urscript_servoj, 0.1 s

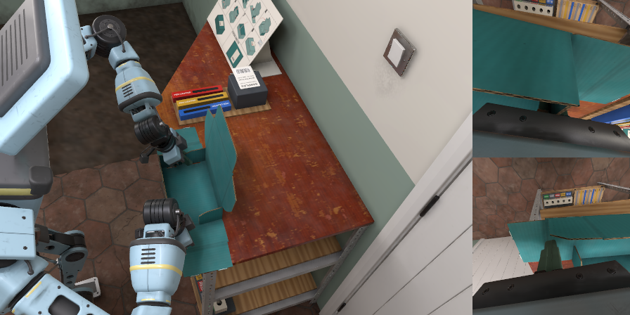R joints 79 46 -68 124 51 -91 63, 450 -177 52, 29 5 -95, -14 99 1, 0. L joints 113 29 -116 110 44 -64 94, 527 113 20, 51 -3 -86, 8 100 2, 3. Torso joints 422. Base. Camera 337 -687 1120, 25 56 -79, 94 -32 8
servoj([1.3769, 0.7942, -1.1937, 2.1687, 0.8959, -1.5797, 1.1023]) # right
rq_move(255) # right
servoj([1.9775, 0.5078, -2.0315, 1.9185, 0.7739, -1.1199, 1.6344]) # left
rq_move(249) # left
set_torso([0.422])
set_base([0.000, 0.000, 0.0000])

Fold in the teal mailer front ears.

servoj([1.3318, 0.9275, -1.1851, 2.2916, 0.9051, -1.5256, 1.0379]) # right
servoj([1.9571, 0.4854, -2.0554, 1.9017, 0.7332, -1.1428, 1.6490]) # left
rq_move(255) # left
set_base([0.000, 0.000, -0.0001])
